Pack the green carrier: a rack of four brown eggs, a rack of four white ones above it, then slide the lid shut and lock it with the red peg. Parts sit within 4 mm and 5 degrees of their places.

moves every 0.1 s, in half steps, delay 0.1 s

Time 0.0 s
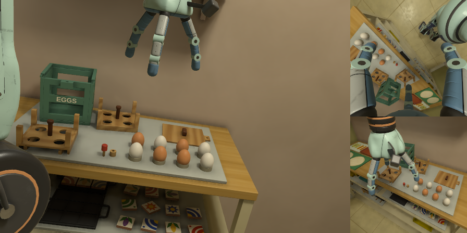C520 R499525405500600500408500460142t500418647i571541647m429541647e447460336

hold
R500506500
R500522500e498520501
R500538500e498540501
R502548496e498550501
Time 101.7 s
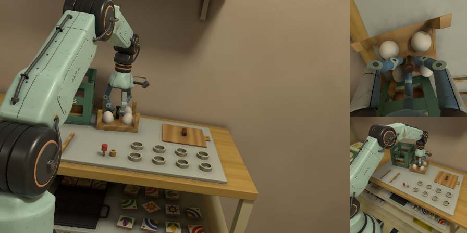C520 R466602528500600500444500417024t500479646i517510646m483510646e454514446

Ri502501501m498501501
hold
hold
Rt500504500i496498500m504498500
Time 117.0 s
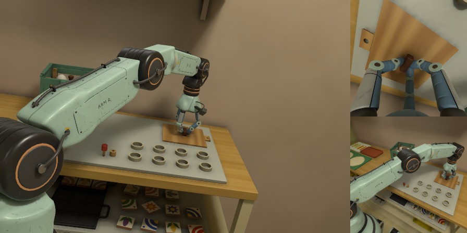C520 R531609524500600501400500498009t500481646i507507642m494507643e487539449

R478452490500506500500i488488491m513486489
R458442478499512498500i489487491m513485489
R439436466499518498500m512485489
R428440459500524500500
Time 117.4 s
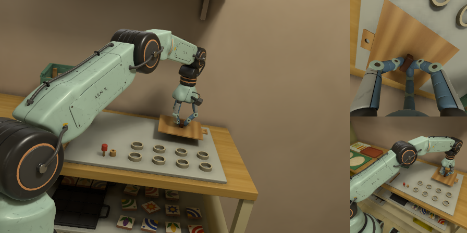C520 R523597519501600500400501506009t500481646i507507642m494507643e480522444

R421444457498530501500t500522488i489486491m511484489
R418446457497536500500
R418448457497538500500
R420446456498540501500t500521489i491486491m511483490
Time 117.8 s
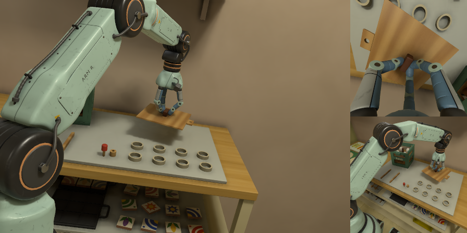C520 R507587511501600500404501528009t500481646i506507642m494507643e471507437

R420448456498542501500
R420448456497544500500
R421448457497544500500t500522488m510483489
R418446457497546503500
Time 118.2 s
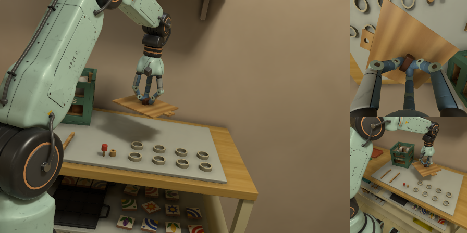C520 R490576501501600499418501557009t500480646i507506642m494506643e459493425

R417448458497546503500i492486492m509483490
R414452461497544503500
R414464474498540501500
R416478485498536501500i493486492m508482490
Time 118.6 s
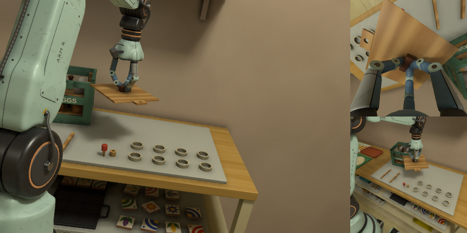C520 R471566492499600498441501581009t500480646i507506643m494506643e451485412

R410490493497536503500
R404496498498536501500
R398500501498534501500t500523487i494486493m507482491
R395500501498530501500
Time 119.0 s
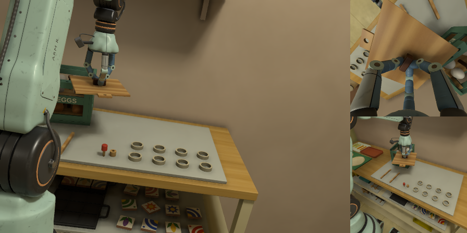C520 R451564490499600497465502594009t500480646i507506643m494506643e446482407

R401500501498526501500
R409500502500522503500i495485493m506482491
R433500502500512503500
R459500501
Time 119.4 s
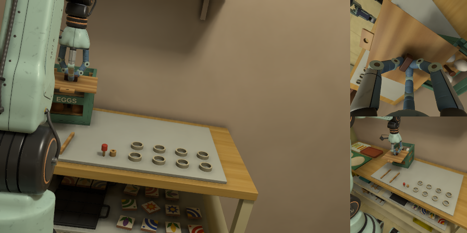C520 R430564490498600497482502598009t500480646i507506643m494506643e442483408

R483500502
Rt500524487i496485494
hold
hold
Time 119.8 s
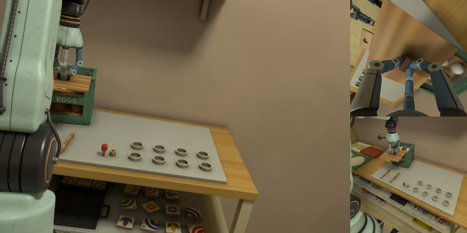C520 R427564491497600497483502598009t500480646i507506643m494506643e440483408

R500508503497502503500i497484493m506483492
R502516506495502504500
R505514506
R507506502
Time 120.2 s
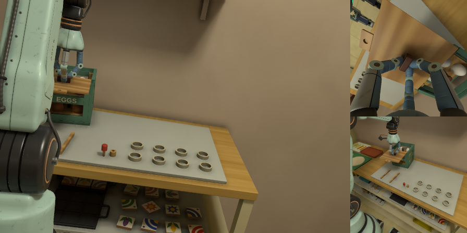C520 R427567492495600495484504599009t500480646i508505643m494506644e441484411

R504504499
R500506500500500497500
R497508500500500494500t500525486i497484494m505483492
R494506500502500493500
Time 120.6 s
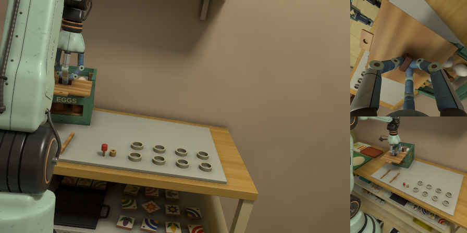C520 R427569491497600495484504599009t500480646i508505643m494506644e440484411

hold
R500500500500500497500
R500500500
hold
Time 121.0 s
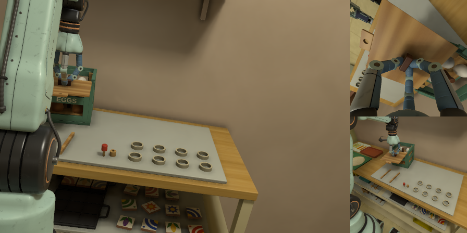C520 R427569491500600496484504599009t500480646i508505643m494506644e440484411

hold
R500498503
R498500507500502500500
R498500510
R498500510500502500500
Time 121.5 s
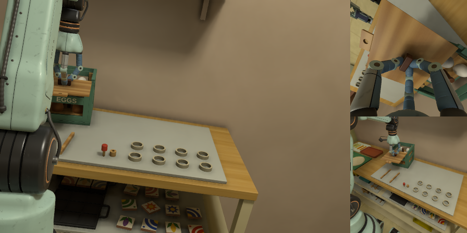C520 R427569492500600496484504599009t500480646i508505643m494506644e440484411

R496498517
R495498525
R492500543
R489500564
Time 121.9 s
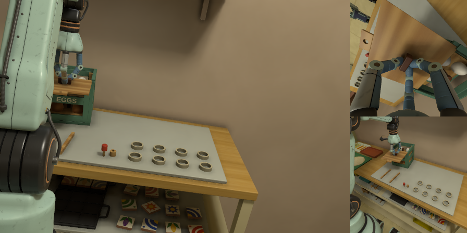C520 R426569497500600496485504599009t500480646i508505643m494506644e439487417

R487502580503500500500
R487502583
R485500581503500500500
R485500581
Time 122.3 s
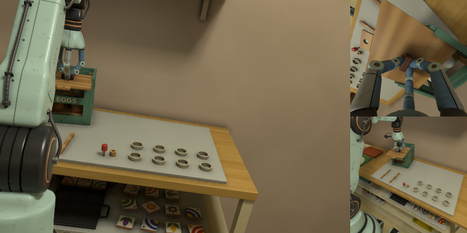C520 R423569512500600497485503599009t500480646i508505643m494506644e437495429

R486500573
R490500562
R493500541
R497500524
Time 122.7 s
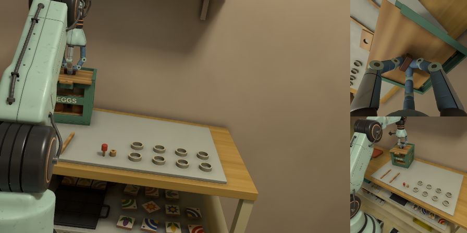C520 R420569528500600497485503599009t500480646i508505643m494506644e434511444

R498498513
hold
hold
hold
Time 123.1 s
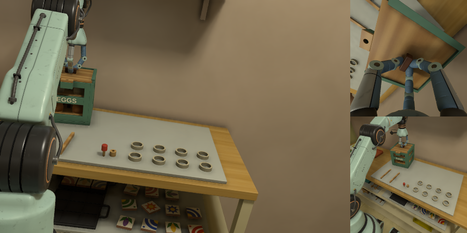C520 R420569531500600498485502599009t500480646i508505643m494505644e433516447

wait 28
R500500500t500521489i495489495m505488495
Rt500508496i498495498m502495498
Rt500499500i501500500m499500500
R500500500t500497500i503501500m497501500
Rt500497500i504502500m497502500
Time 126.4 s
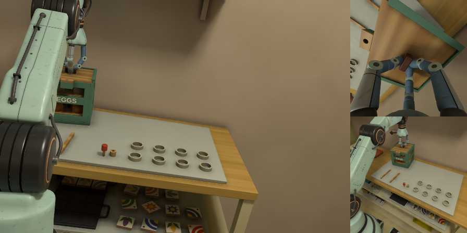C520 R420569531500600498485502599012t500477646i509506643m493506644e433516447

Rm497501500
hold
Rt500501500i504502501m494503501
R500498500t500503500i506503502m492503502
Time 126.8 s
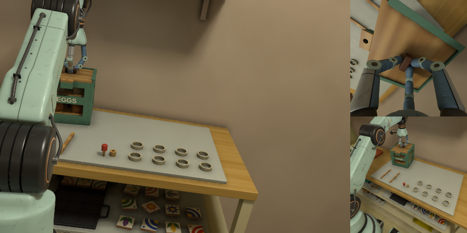C520 R420569531500600498485502599018t500475646i512508643m490508644e433516447

R500482500t500502500i506503502m492503502
R503464497i505502502
R511466482m497501501
R524482464
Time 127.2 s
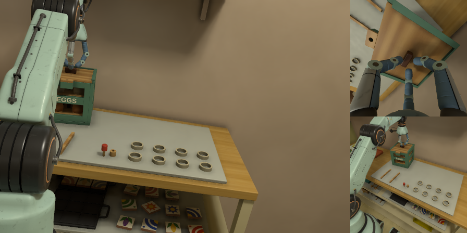C520 R421564530500600498485502599027t500477646i518511646m482511646e434514446

R542494438m498501500
R554504422m498501500
R559516412i501501500
R558528414502500499500
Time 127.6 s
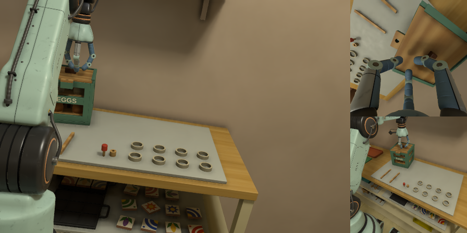C520 R430564517499600498485502599028t500477646i519511646m481512646e438500434

R556538418
R554546419
R556550418
R554550419500502500500
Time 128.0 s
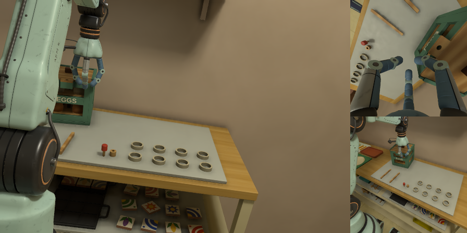C520 R444574496500600500485500599030t500477646i520512646m480512646e444485413

R553550420
R553550420
R554550422
R556552421
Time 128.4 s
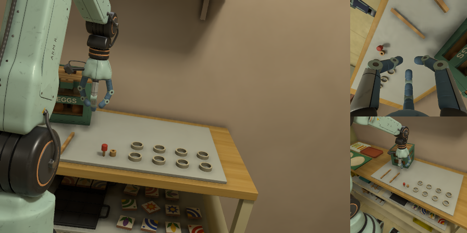C520 R456585479499600500486500599030t500477646i520512646m480512646e446481403

R554552422
R548548427
R535542446
R522532468
